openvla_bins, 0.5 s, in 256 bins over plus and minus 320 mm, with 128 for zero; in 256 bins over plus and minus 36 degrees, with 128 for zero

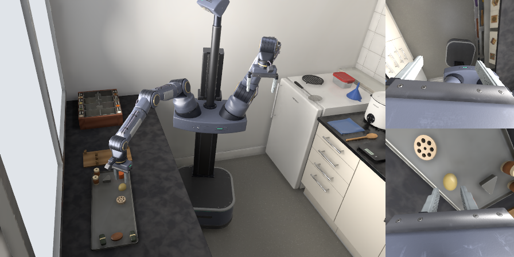R -362 256 1701, -5 83 56, -92 -25 29, 44. L 331 -192 1628, -5 83 56, -100 -5 -1, 110. Base. Camera 1248, 5 -83 -56

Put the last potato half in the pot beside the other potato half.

127 137 134 129 124 125 101 128 128 128 128 128 128 255 128 128 128
